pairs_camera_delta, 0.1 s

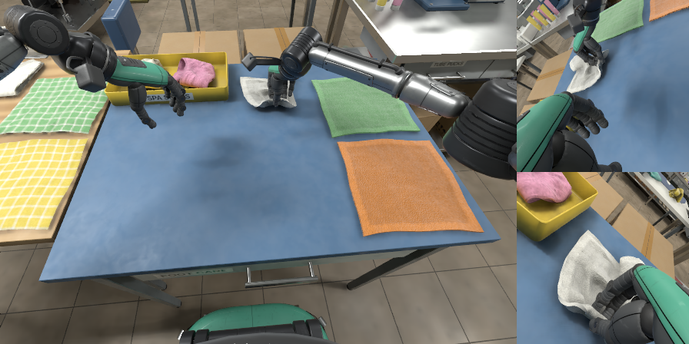R 49 -208 670, -1 57 82, -18 -81 56, 5, tips 16 36 125, 23 57 126, 4 55 126, -13 50 123, -28 50 109. L -197 -119 495, -1 57 82, -76 53 -37, 46, tips 15 -17 124, 21 -78 125, 4 -77 125, -12 -78 121, -28 -81 109. Base. Head -5 47. Camera 1266, 1 -57 -82

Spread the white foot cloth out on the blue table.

R: position x=+1 y=+0 z=-7 rotation rx=-0.2 ry=+0.0 rz=+0.0 grip=-5 thumb thumb_x=+4 thumb_y=+40 thumb_z=-22 index index_x=-3 index_y=-23 index_z=-11 middle middle_x=+1 middle_y=-12 middle_z=-6 ring ring_x=+0 ring_y=-2 ring_z=-1 little little_x=+0 little_y=+1 little_z=+0 | L: position x=+0 y=+0 z=+0 grip=+1 thumb thumb_x=+0 thumb_y=+0 thumb_z=+0 index index_x=+0 index_y=+0 index_z=+0 middle middle_x=+0 middle_y=+0 middle_z=+0 ring ring_x=+0 ring_y=+0 ring_z=+0 little little_x=+0 little_y=+0 little_z=+0 | base forward=+0 left=+0 turn_left=+0.0
